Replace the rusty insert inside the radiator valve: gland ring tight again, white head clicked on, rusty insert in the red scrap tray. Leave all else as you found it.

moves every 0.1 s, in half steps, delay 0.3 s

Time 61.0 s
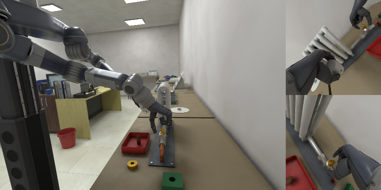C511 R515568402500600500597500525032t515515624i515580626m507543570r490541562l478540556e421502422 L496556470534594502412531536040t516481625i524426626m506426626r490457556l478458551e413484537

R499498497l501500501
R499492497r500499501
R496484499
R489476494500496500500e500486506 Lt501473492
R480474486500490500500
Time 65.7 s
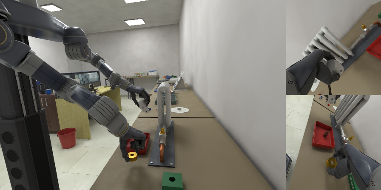C511 R484581379500600500563500578020t515522624i516570625m506544564r491541557l479541552e419521410 L495556470534594502412531536040t515481624i524426626m506426626r490457556l478458551e413484537

R546434536500466500500e550468493
R558450545500468500500e549468489
R567466551501468498500e551468483
R571478554501468498500e553466477
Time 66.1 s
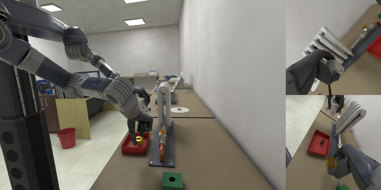C511 R492566384500600500545500589020t515522624i516570625m506545563r490542556l478542551e426517409 L496556470534594502412531536040t515481624i524426626m506426626r490457556l478458551e413484537

R571486554501470498500e556466470 Lt502474493i498515496m501512496
R558496545501474498500e548472469
R539508532501482498500
R521518518503490499500
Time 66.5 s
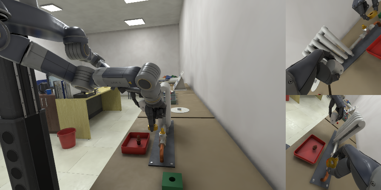C511 R508560396500600499521501598020t515522625i516570625m506545563r490543556l478542551e437509405 L496556470534594502412531536040t515481624i524426626m506426626r490457556l478458551e413484537

R506522507
R497516501
R496510499
R498506499
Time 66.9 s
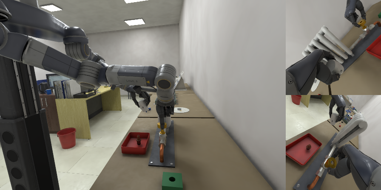C511 R516562402500600500509500600020t515522625i516570625m506545563r490543556l478542551e445505399 L496556470534594502412531536040t515481624i524426625m507426625r490457556l478458551e413484537

hold
hold
hold
R497500497
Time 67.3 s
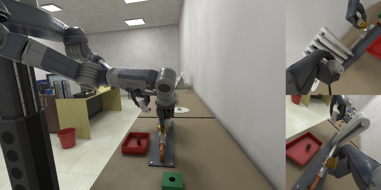C511 R516565402500600500509500600020t515522625i516570625m506545563r490543556l478542551e445506398 L495556470534594502412531536040t515481624i524426625m507426625r490457556l478458551e413484537

R495502496
R497506497t503517496i501484496
R497510497
R497512497498500499500
R496514499
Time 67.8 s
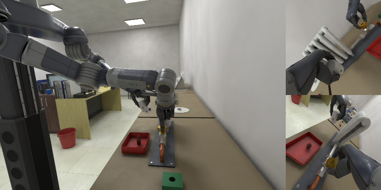C511 R516566402500600500509500600020t515522625i516570625m506545563r490543556l478542551e445507398 L496556470534594502412531536040t515481624i524426625m507426625r490457556l478458551e413484537

R496514499
R496510499500504500500
R496504499500530500500t500517496 Lt503473493i498514497
R496502499500556500500e460510543
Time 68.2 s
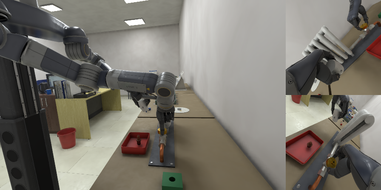C511 R516569402500600499509501600020t517522625i515570625m506545563r490543556l478542551e445508397 L496556470534594502412531536040t515481624i524426625m507426625r490457556l478458551e413484537

R496502499501566498500
R497502497501564498500
R497500497500540500500
hold
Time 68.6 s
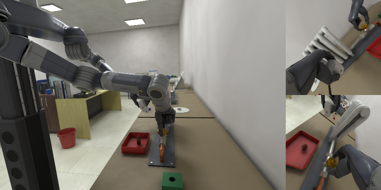C511 R516570402500600499537500593020t516522624i515570625m506545563r490543556l478542551e441510402 L495556470534594502412531536040t516481624i524426625m507427625r490457556l478458551e413484537

R497502497
hold
Rt502512497i502487497
Rt501504499i501496499
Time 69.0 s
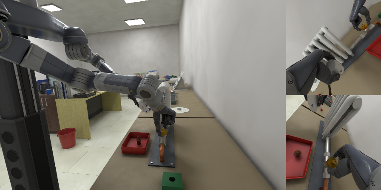C511 R516570402500600500558500582020t515523624i515571625m506545563r490543556l478542551e434511408 L496556470534594502412531536040t516481624i524426625m507427625r490457556l478458551e413484537

Rt500499500i500501500
Rt500498500i500502500
Rt500497500i500503500
hold
R501498496
R515498489t500499500m500500502r500499501l500499501
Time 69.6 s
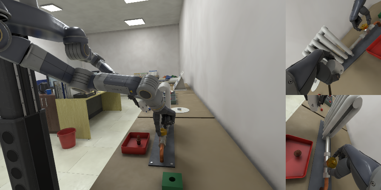C511 R516570402500600499558500582023t515521624i515573625m506545563r490543556l478542551e433511408 L496556470534594502412531536040t516481624i524426625m507427625r490457556l478458551e413484537

R528498483m500499506r500499502l500498504e530484481
R532498501r500498506l500499503
R524498526m500500506r500499504l501499505
R501498530m500500506r500499507
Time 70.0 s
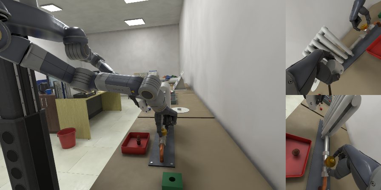C511 R518570400500600499558501582026t515519624i515575625m506544564r490543556l478541552e435511407 L495556470534594502412531536040t516481624i524426625m507427625r490457556l478458551e413484537

R480496525t501501500r500499505l501499504
R467498526t504504500r500499503l500500502
R459498530t509506500r500500501l500500502
R458498533t513510500l500500501
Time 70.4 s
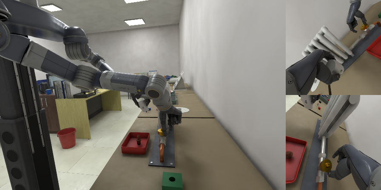C511 R522570404500600499558501582030t510515624i515575625m506544572r490541563l479539557e438509405 L496556470534594502412530536040t516481624i524426625m507427625r490457556l478458551e413484537

R459498530t514516500
R461498485t509518499e476508512
R463500435t501506500e493510497
R486500435t497498500
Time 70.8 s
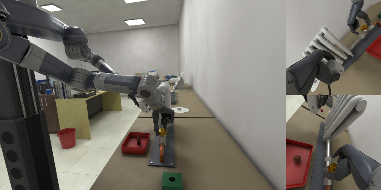C511 R514570409500600499558500582033t516512624i515575625m506543573r490540565l479539559e431511410 L495556470534594502412531536040t516481624i524426625m507427625r490457556l478458551e413484537

R514500458t495495501m500500501
R526500469
R534500466i498494500
R536500462498504499500i498487500
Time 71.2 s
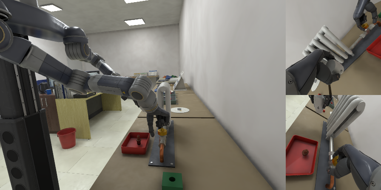C511 R510570401500600500557500582024t518522624i517578626m506544573r490540565l479539559e429513410 L495556471534594502412531536040t516481624i524426625m507427625r490457556l478458551e413484537

R533500468i498482499
R532500516i500483499
R531496565i500494499e511480506
R508496563i500502500r500500501e496486518
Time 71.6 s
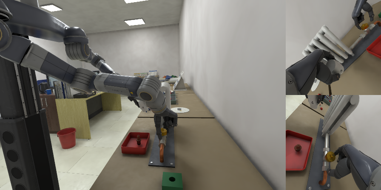C511 R517570395500600500558500582029t515519625i515581626m506543574r490540565l479539559e436512405 L496557471534594502412531536040t516481624i524426625m507427625r490457556l478458551e413484537

R483498539i500505501
R469500527
R462500526t509507500i500502500
R458498533t513510500
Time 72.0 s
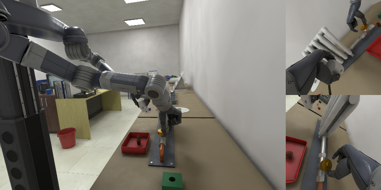C511 R522570404500600499558501581028t510514625i515571625m506543574r490540566l479539559e438509405 L495556470534594502412531536040t516481624i524426625m507427625r490457556l478458551e413484537

R459498530t515516500
R459498485t511519499e477508511
R463500435t502508499
R488500436t497498500
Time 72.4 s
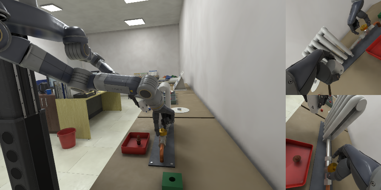C511 R514570409500600499558500582033t514511625i515574625m506543574r490540566l479539559e431511410 L495556470534594502412531536040t516481624i524426625m507427625r490457556l478458551e413484537

R514500458t495495501
R526500469
R534500466
R536500460t499499500i498488499
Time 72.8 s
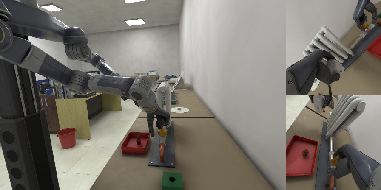C511 R510570401500600500557500582024t518522624i517578626m506543574r490540566l479539559e429513410 L495556471534594502412531536040t516481624i524426625m507427625r490457556l478458551e413484537

R533500468i498483499
R532500516i500483499e522482493
R531498565i500494500e511478506
R508496565i501502500
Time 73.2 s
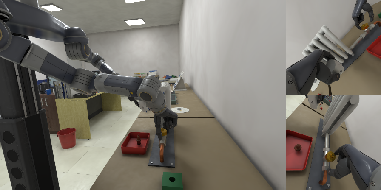C511 R517570395500600500558500582028t515519625i514580625m506543574r490540566l479539559e436512405 L496557471534594502412531536040t516481624i524426625m507427625r490457556l478458551e413484537

R482498538i500505501
R469498525
R462498526t509506500i500502500
R460498534t513510501
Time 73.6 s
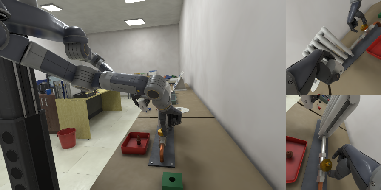C511 R522570404500600499558501581029t510514624i515572625m506543574r490540566l479539559e438509405 L496556470534594502412531536040t516481624i524426625m507427625r490457556l478458551e413484537

R459498530t515516500
R459498485t511519499e477510511
R463500435t503508499e493512497
R488500436t497498500
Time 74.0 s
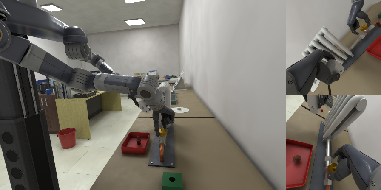C511 R515570409500600500558500582034t514510625i515575625m506543574r490540566l479539559e431511409 L495556470534594502412531536040t516481624i524426625m507427625r490457556l478458551e413484537

R514500458t495495501
R526500469
R534500466t498498500i498494500 Lm499513495
R536500460i498487500
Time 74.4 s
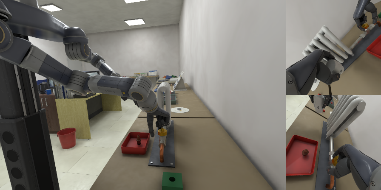C511 R510570401500600500557500582024t518522624i517578626m506543574r490540566l479539559e429514410 L495556471534594502412531536040t516481624i524426625m507427625r490457556l478458551e413484537

R533500468i498483499
R532500516i500483499
R531498565i500495499e511478506
R508496563i500502500
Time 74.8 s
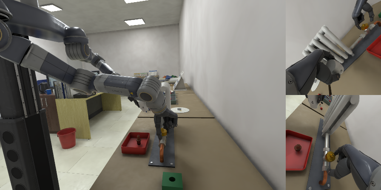C511 R517571395500600500558500582028t516519624i515580626m506543574r490540566l479539559e436512405 L496557471534594502412531536040t516482624i524426625m506427625r490457556l478458551e413484537

R483496539i500505500
R469500527
R462500528t508507500
R458498533t513510501 Lt501473493m500512496
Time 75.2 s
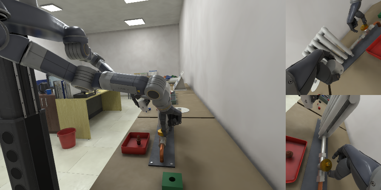C511 R522571404500600499558501581029t510514624i515572625m506543574r490540566l479539559e438509405 L496556470534594502412531536040t516482624i524426625m506427625r490457556l478458551e413484537

R457498529t515516501
R458498486t512519500e477510511
R463500435t503508499e493512497
R488500436t497499500
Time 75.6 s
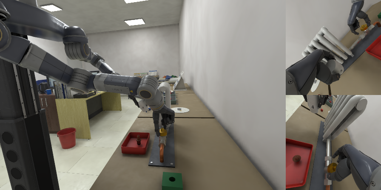C511 R514571409500600500558500582034t514510625i515575625m506543574r490540566l479539559e431512409 L495556470534594502412531536040t516482624i524426625m506427625r490457556l478458551e413484537

R514500458t495495500
R529498468
R535500464i498494500
R536500460i498487500
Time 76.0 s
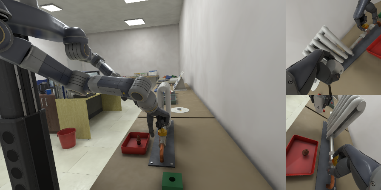C511 R509571401500600500557500582023t518522624i517578625m506543574r490540566l479539559e429514410 L495556471534594502412531536040t516482624i524426625m506427625r490457556l478458551e413484537

R529500462i499483499
R513500477i500484499
Ri500494499
R497496503i500502500
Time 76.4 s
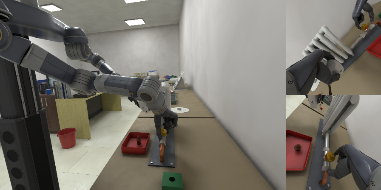C511 R517571395500600500558500582028t515519624i514580626m506543574r490540566l479539559e436513405 L496557471534594502412531536040t516482624i524426625m506427625r490457556l478458551e413484537

Ri500505500
hold
Lt500473493
R500500496
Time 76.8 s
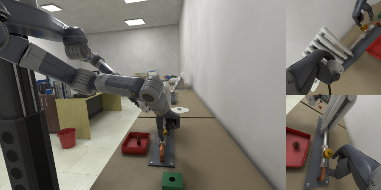C511 R518571393500600500558500582024t515519624i515572625m506543574r490540566l479539559e438512403 L495556470534594502412531536040t516482624i524426625m506427625r490457556l478458551e413484537

hold
hold
hold
R517498540
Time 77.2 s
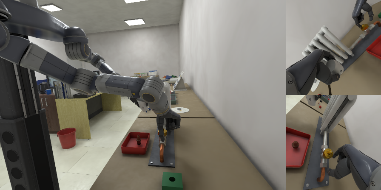C511 R519571393500600500558500582025t515519624i515575625m506543574r490540566l479539559e438512403 L496556470534594502412531536040t514481624i524426625m506427625r490457556l478458551e413484537

R530500573e508480507
R512500560e497486514
R484498532e482500521
R467498526t503505500
